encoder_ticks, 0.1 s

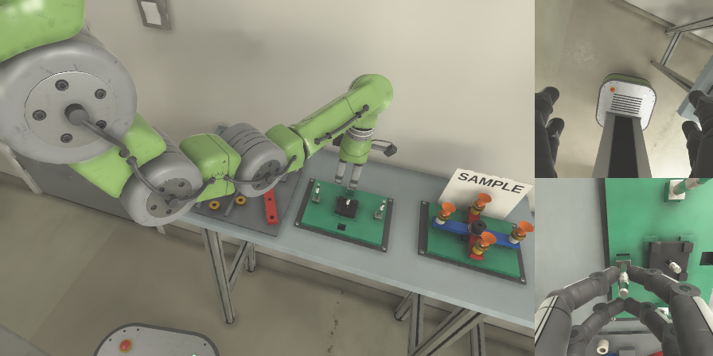R joints 42 19 36 42 138 121 -73, 461 -544 67, -2 1 -100, -98 18 2, 4, tips 18 -10 147, 18 10 147, -18 6 145, -18 -5 145. L joints -17 -35 85 64 118 150 -125, 416 94 168, 0 0 -100, 17 -98 0, 126, tips 18 74 147, 18 -74 147, -18 -74 147, -18 74 147. Torso joints 814. Base. Camera -157 -431 721, 67 10 -74, 15 -99 0
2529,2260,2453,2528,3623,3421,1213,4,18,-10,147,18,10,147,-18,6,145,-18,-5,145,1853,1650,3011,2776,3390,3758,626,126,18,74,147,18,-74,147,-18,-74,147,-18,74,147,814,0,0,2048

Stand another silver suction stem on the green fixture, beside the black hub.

2530,2263,2446,2527,3628,3413,1217,0,18,1,142,18,-6,140,-18,-6,140,-18,6,140,1853,1650,3011,2776,3390,3758,626,126,18,74,147,18,-74,147,-18,-74,147,-18,74,147,814,0,0,2048
